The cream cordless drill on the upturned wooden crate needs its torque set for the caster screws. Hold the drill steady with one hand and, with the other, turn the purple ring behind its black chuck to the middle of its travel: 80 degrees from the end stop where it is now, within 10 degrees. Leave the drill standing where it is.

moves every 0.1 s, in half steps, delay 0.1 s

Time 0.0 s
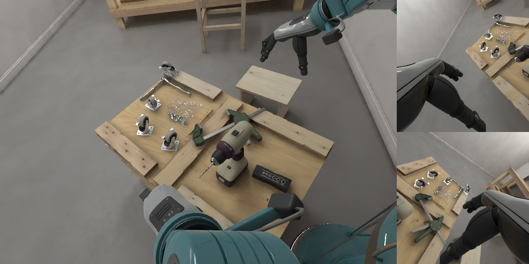C554 R542597367500600500425500566096t515488623i521606624m504606625e621574384 L481588265500600500575500434096t515512623i521394624m504394625e490575185

hold
R497506501495500504500 L505504513503500502500
R494518501489500509500 L512512535507500507500
R493534503482500516500 L522522561513502513500
R491546503477502523500 L527530581518502520500m500501500
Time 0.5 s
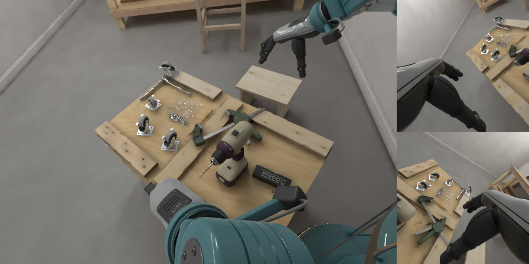C554 R541599367496600495425500566096t515488623i521606624m504606625e623576384 L482589270497600503575505434096t515512623i521394624m504394625e489575187

R486552503472502527500t500502501i500498501m500499500 L533536593520502524500t500498501i500502501
R484556501469502527500t500508502i500495501m500497500 L536540597520502524500t500492502i500505501m500503500
R484556501468502529500t500501500i500499500m500499500 L537542595521502522500t500498500i500501500m500501500
R484554499470502530500t500502500i500498500 L536546592521502522500t500488503i500507502m500506501e486536587
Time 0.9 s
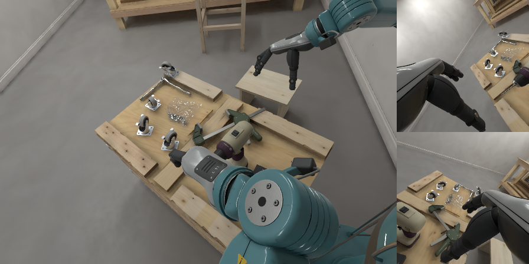C554 R538609366480595478426500567096t515491624i521603625m504605625e632586385 L487596287483597515572523435096t515510624i521397625m504395625e484580201

R483554496471502529500i500499500m500499500 L538550589521502522500t500499500i500502500m500503500e494542590
R482556495469502527500t500506501i500495501m500498500 L540554588523502523500t500496501i500505501m500501500e503550592
R480554494469500527500t500501500i500499500 L540560583523500523500t500492501i500507501m500502500e511558587
R480554491470500530500m500496500 L542566577522500525500t500501500i500501500m500501500
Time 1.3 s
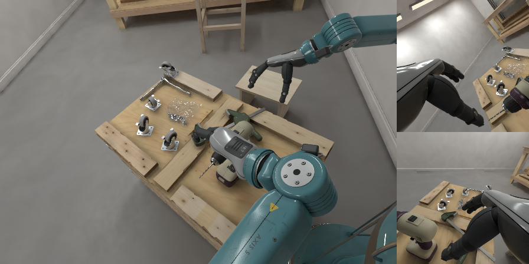C554 R533621365460580456426500568092t515495624i521599625m504603625e641597383 L495607309466589531566546440088t515503625i521402626m504399626e483589220

R477552487470502530500i500501500 L544576564520502524500t500504499i500497499
R475550483469502527500t500499500 L547588549520502524500e530572552
R475540480473502525500 L541582528520502521500t500504499e529564532
R481530482479502520500 L532568507518502517500e524552511
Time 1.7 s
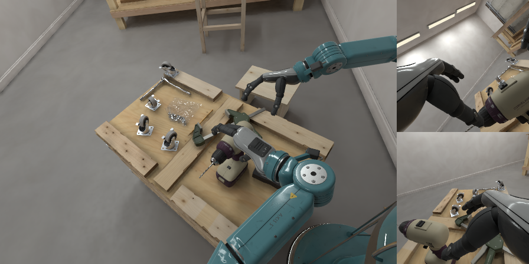C554 R528630362447562443427500568092t515493624i521600625m504600625e644606380 L503621321454579542557562446089t515505625i521401626m504400626e488603234

R487516487487502513500 L519544496510502510500
L508520496
R498502499499500502500
hold
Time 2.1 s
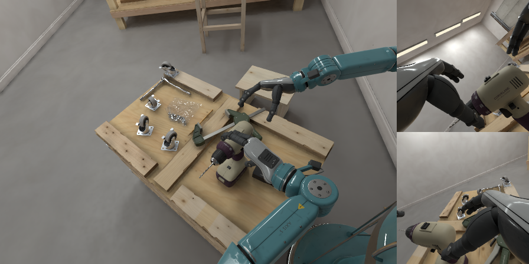C554 R525633359440550437428500569092t515493624i521600625m504600625e644612377 L508631322449571549552570451091t515507625i521400625m504400626e491611236

hold
R500500500
Rt500502500 Li500501500
R495504494t500503501i500499500m500499500 L495506504
R485510483t500510502i500494501m500497500 L489516509t500492501i500506501m500502500
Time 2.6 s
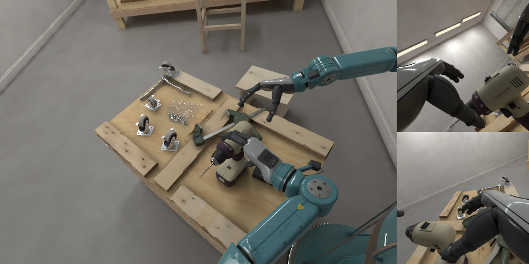C554 R525633359440550437427500569091t515494624i521600625m504600625e644612377 L507631322449571549552570451091t515507625i521401625m504400626e491610236

R475520473t500504500i500495500m500495500 L483526515t500498500i500503500
R469524467t500504500i500498500m500498500e467528487 L476530520t500497500i500503500m500504500
R466528465t500512500i500493501m500495500 L474534524t500499499i500503500m500504500
R464528464t500500499i500497499 L474536524502498501500i500503500m500504500
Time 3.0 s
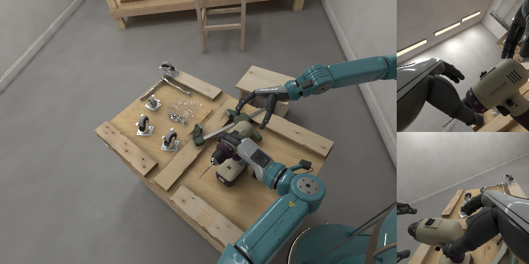C554 R520637353441550437427500569080t515501625i521595626m504596625e639617375 L503636325449571548552570451083t515503625i521405626m504403626e491612235

R468526466t500501499i500498499m500495500 L478532521t500497500i500504500m500505500e505504506
R473522472500498500500i500500499m500496500 L480526518500500500500t500496500m500505500e503500507
R482516480t500504500i500498500m500498500 L487516513t500494501i500503501m500502500
R491508492500500500500t500512500i500493501m500496500 Lt500482500i500510500m500505499
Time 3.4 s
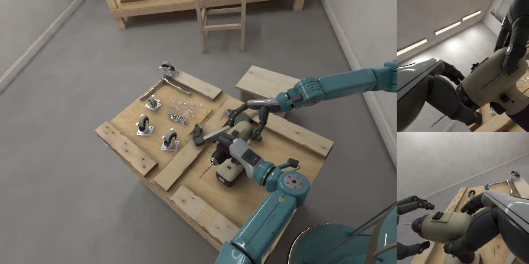C554 R514643346441550436427500568073t515503624i521592625m504591625e632622371 L499642329448571548552571452074t515499625i521409626m504409626e492613236

Rt499500500i500499500m500499500 Lt500501500i500499500m500500499
Rt500499500i500500499 Lt500493500i500505500m500504500
Ri500496500m500495500 Lt501485499i500510500m500507500
R500500500i500489500m500489500 Lt502468495i499522498m500514499
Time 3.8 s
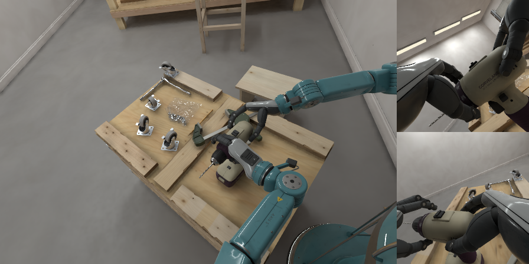C554 R513643346441550437427500568067t515507625i521589625m504589625e631624370 L498643329448571548552571452063t515491625i521414626m504411625e492613236

Ri500488500m500488500 Lt502467492i499521496m500513498
Rt500507500i500497500m500500499 Lt503463489i500525494m500516497
Rt501521498i500492499m500499499 Lt503462488i500527493m500513498
Rt502534494i499484497m500495498
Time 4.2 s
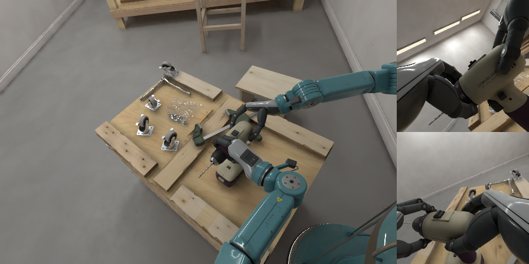C554 R513643346441550437427500568056t515509625i521580625m504580625e631624370 L498644329448571548552570452048t515485625i521421626m504423624e492613236

Rt503538491i499478495m500490498 Lt503464490i499524494m500510498
Ri499477495 Lt503468492i499521496m500508499
Rt503538490i500473494m500489498 Lt502474494i499517497m500506499
Rt503536490i500474494 Lt502478496i500514498m500504499
Rt502534492i500477496m500491499 Lt501482497i500512498m500503499
Rt502530494i499481497m500493499 Lt501483498i500511499
Rt501526495i499483497m500494499 Lt501484498i500510499m500502500
Rt501521497i499487498m500496499 L501498498498500499500t502478496i500513498m500504499
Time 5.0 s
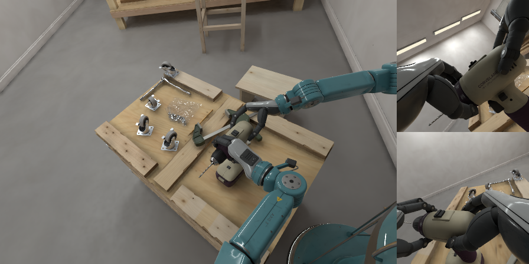C554 R513643346441550437427500568050t515513625i521579626m504578625e631624370 L498643330448571548552571452049t515487625i521421625m504424625e492613236

Rt501518497i500489498m500497499 L500498500495500494500t502475495i500515497m500505499
Rt501516498i500490499m500497500 L500496500489500488500t502474495i500516497
Rt501517498i500488499 L499494502482500480500t502473495m500506499
Rt501523496i500484497m500495499 L499494502475500476500
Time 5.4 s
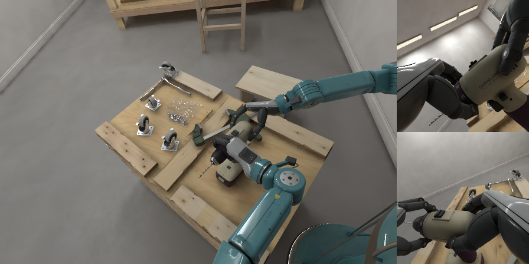C554 R513643346441550437427500568052t515512624i521579625m504578625e631624370 L498643330453576544556565448049t515487625i521422625m504424625e492612236

Rt501527495i500482496m500494498 L498494503475500473500t502474495e489468509
L498494503473500472500
Ri499483497 L498494503473500472500
Rt501528495 L498494503471500471500
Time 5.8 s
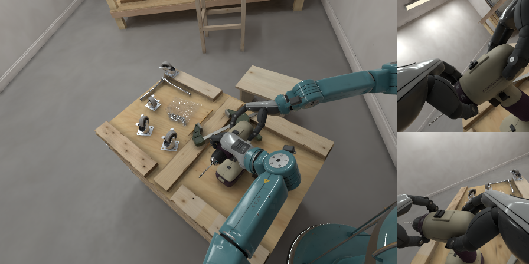C554 R513643346441550437427500568051t515512624i521578625m504578624e631624370 L498643330469591528566542438048t515486625i521422625m504424625e490607238

Ri499482497 L497494505473500469500
Rt502528495 L497494505474500470500t502475495
L495494504473502472500e496472519
L497494505473502472500
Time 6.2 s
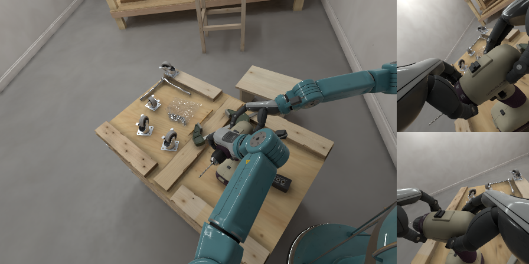C554 R513643346441550437427500568051t515512624i521579625m504578624e631624370 L498643330489599510573515433048t515486624i521421625m504424625e489602241

L497494505474500470500
L497494505474500470500
L497494505473500472500
L497496505473500472500
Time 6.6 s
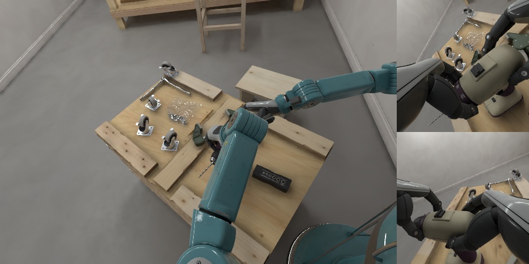C554 R513643346441550437427500568051t515512624i521579625m504578624e631624370 L498643330510599490572486432048t515486624i521421625m504424625e490598246

L495496504473500472500
L495496504475500473500t502477495
L494498505475500473500
L495498504476500474500
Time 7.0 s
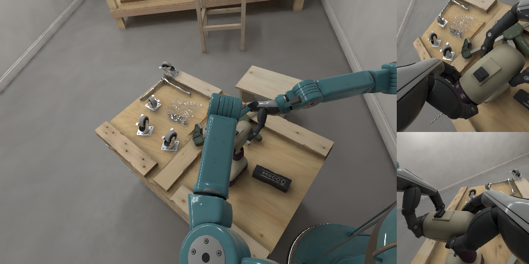C554 R513643346441550437427500568051t515512624i521579625m504578624e631624370 L498644330529591472567459438048t515486624i521421625m504423625e492596254

L497496505480500479500
L498496503486500485500
hold
hold
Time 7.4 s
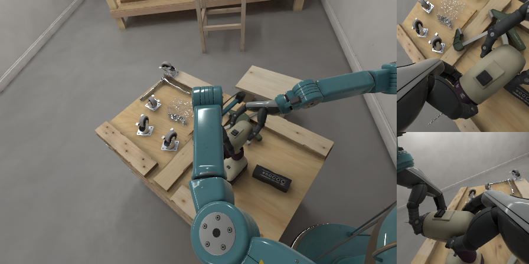C554 R513643346441550437427500568051t515512624i521579625m504578624e631624370 L498643330542582461560443444048t515485624i521420626m504423625e497594262

Rt501526495i500482497 Lt502480497i499515498m501506498
Rt500513499i500491499m500497500 Lt501490499i499508499m500503499
Rt500499500i499500500m500501500 Lt500501500i501500500m500501500
Ri500501500 Li500499500m500499500
Rt500499500i500502500m500502500 Lt500501500i500499500m500499500
Rt500499500i500502500m500502500 Lt500502500i500499500m500498500
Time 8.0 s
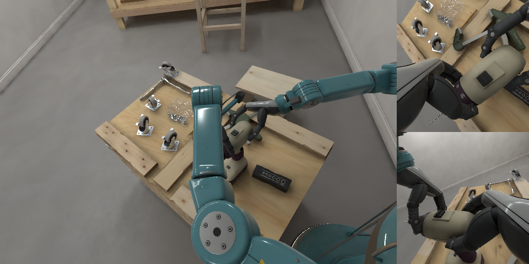C554 R513643346441550437427500568053t515511625i520580625m504579625e631624370 L498643330541582461560443444051t515487624i521419626m504422625e497594262

Rt500497500i500503500m500503500 Lt500503500i500498500m500498500
Rt500492500i500508500m500509501 Lt501509500i500492500m500491500
Rt500494500 Li500489500m500490500
Lt500506500i500493500m500493500
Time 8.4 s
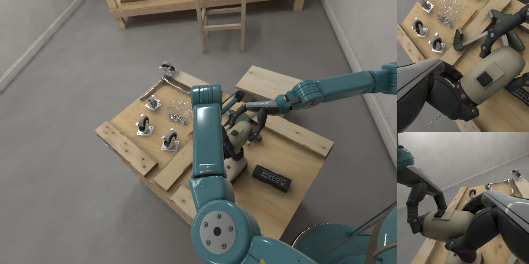C554 R513643346441550437427500568061t516507625i521584625m504583625e631624370 L498643330541582461560443444060t515491624i521415626m504417625e497594262

Rt499500500 Lt500501500i500501500m500498500
R509492508t500497500i500504500m500505500 L495490504t500504500i500500499m500496500
R521482522t500499500i500501500m500502500 L488474511t500501500i500501500m500498500
R535470538t500495500i500505500m500506500 L482456519t500505500i500495500m500495500
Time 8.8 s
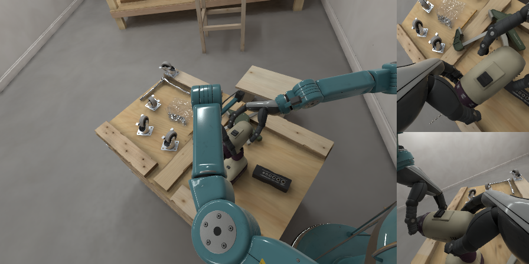C554 R513643346441550437427500568070t515503625i521589625m504589626e632623371 L498643330541582461560443444071t515496624i521409626m504410625e497593263

R543464547t500499500i500502500m500501500 L477444523t500501500i500499500m500499500
R548460550t500495500i500506500m501506500 L479434524t500506500i500495500m500495500
R550458551t500498500i500502500m501502500 L483430522t500502500i500499500m500499500
R545460548t500494500i500506500m500506500 L490436515500500500500t500506500i500494500m500494500
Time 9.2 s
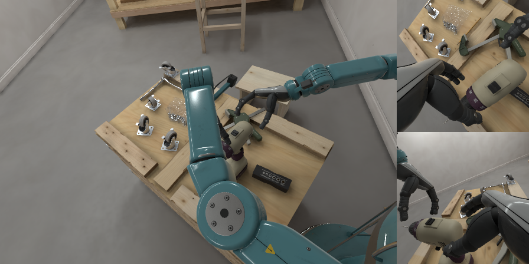C554 R522636355441550437427500568079t515499625i521594626m504594626e641615376 L493631335542582461560443444079t515501624i521406626m504406625e501586268

R539468541 L496444509
R525478527 L499462504
R511490512
L500496500
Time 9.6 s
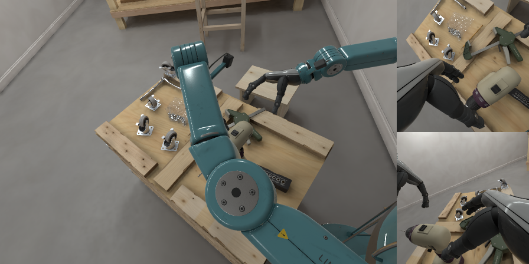C554 R530629364441550437427500568091t515493625i521600626m504599626e649606379 L492620337542582461560443444091t515506624i521400626m504401625e504578273

hold
hold
hold
hold
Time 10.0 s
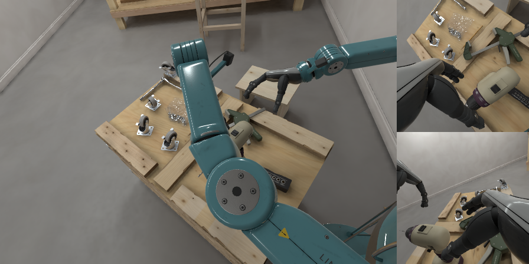C554 R530629364441550437427500568091t515493625i521600626m504600626e649606379 L492619337542582461560443444091t515507624i521400626m504400625e504578273

R500500500
hold
hold
hold
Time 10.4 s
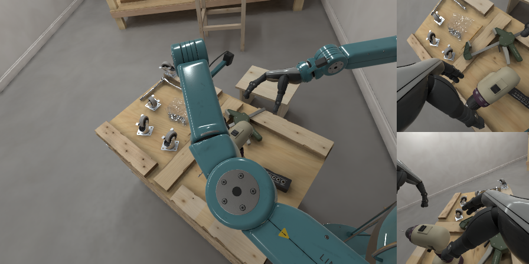C554 R530629364441550437427500568091t515493625i521600626m504600626e649606379 L492619337542582461560443444091t515507624i521400626m504400625e504578273

done
